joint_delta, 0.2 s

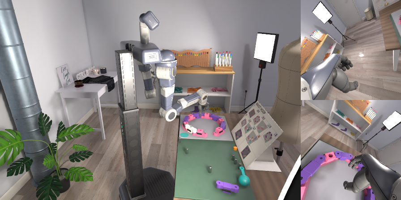R joints -42 11 31 89 17 -68 -39, 464 -31 110, 0 0 -100, 69 73 0, 49, tips 15 15 124, 24 79 126, 6 79 125, -10 40 66, -22 39 59. L joints 33 13 39 109 27 -103 -59, 302 471 212, 0 0 -100, -100 -8 0, 49, tips 15 -15 124, 21 -79 125, 4 -79 125, -12 -79 122, -28 -81 109. Torso joints 692. Base. Camera -400 -1278 849, 31 87 -38, 94 -35 -4

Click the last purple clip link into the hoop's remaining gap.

R487384510604458546684501t500500500i500501500m500500500r500500500l501500501 L500500500499499501500501t500501500i500500500m500500500r500500500l500500500 B500500500
